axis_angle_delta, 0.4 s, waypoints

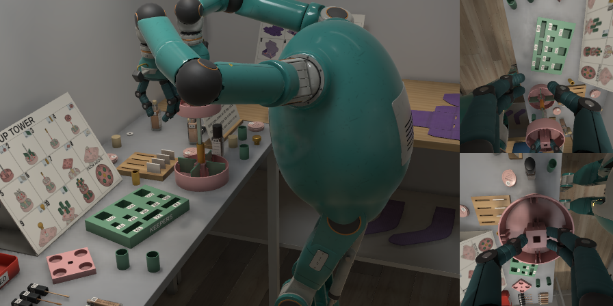R 343 97 268, -3 -2 -100, -100 -2 3, 26, tips 0 -21 145, 12 22 146, -12 22 146. L 339 332 303, 0 0 -100, 99 -16 0, 36, tips 0 27 145, 12 -26 147, -12 -26 146. Base. Camera -414 1702 914, 35 -84 -42, -93 -37 -4

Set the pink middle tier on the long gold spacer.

right position: 0.0 0.0 -0.8; rotation: -0.01 -0.89 -0.45 0.1; gripper: 1.1; thumb: 0.0 2.4 -1.1; index: 0.0 -2.1 -0.8; middle: 0.0 -2.0 -0.7
left position: 0.0 0.0 0.0; thumb: 0.0 0.0 0.0; index: 0.0 0.0 0.0; middle: 0.0 0.0 0.0
base: 0.0 0.0 0.0
